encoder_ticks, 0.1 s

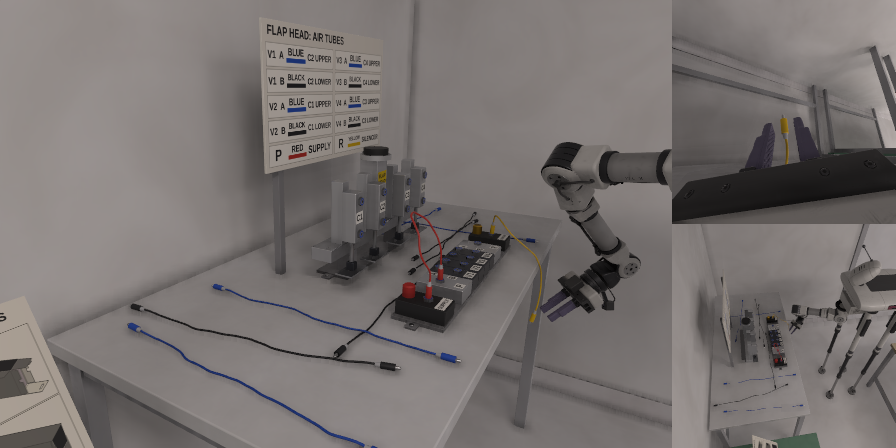R joints 20 88 138 103 120 93 -2, 572 -259 717, 64 41 -65, -64 75 -17, 28. Torso joints 688. Base. Camera 454 1015 1300, 51 -81 -28, -85 -53 1
2279,3044,3620,3224,3408,3105,2025,28,688,0,0,2048

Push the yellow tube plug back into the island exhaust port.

2244,3029,3612,3206,3428,3102,2077,22,687,0,0,2048
